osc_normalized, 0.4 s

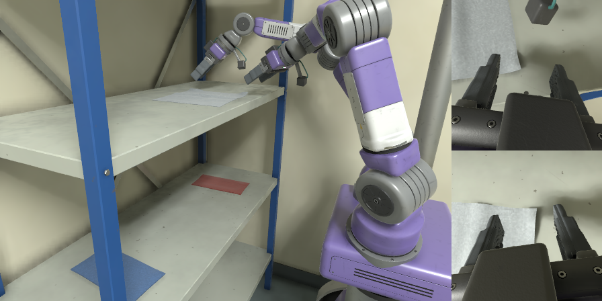R 655 -129 1078, 66 20 -72, 29 -96 0, 64. L 446 -137 1078, 80 -23 -56, -28 -96 0, 64. Camera 96 833 1179, 40 -86 -32, -90 -43 2

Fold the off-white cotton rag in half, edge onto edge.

[-0.016, 0.152, 0.001, -0.005, 0.012, -0.001, -0.36, 0.015, 0.157, 0.001, 0.000, 0.000, 0.000, -0.37]
